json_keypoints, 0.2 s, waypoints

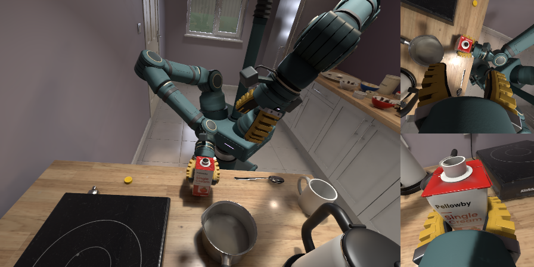R 501 200 73, 72 63 -31, 66 -75 0, 52. L 464 271 306, 11 -40 -91, -61 -75 25, 65. Camera 807 422 511, -63 -52 -58, -69 72 10
{"right": {"points": [415.5, 124.7, 110.3, 477.6, 227.0, 73.1, 525.3, 172.5, 73.2]}, "left": {"points": [450.4, 318.4, 414.9, 437.7, 238.6, 316.4, 490.2, 302.5, 294.9]}}

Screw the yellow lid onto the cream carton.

{"right": {"points": [416.0, 124.6, 95.1, 481.0, 223.5, 57.7, 522.6, 176.0, 57.9]}, "left": {"points": [494.0, 271.7, 403.1, 478.9, 204.9, 296.4, 532.9, 264.4, 282.7]}}
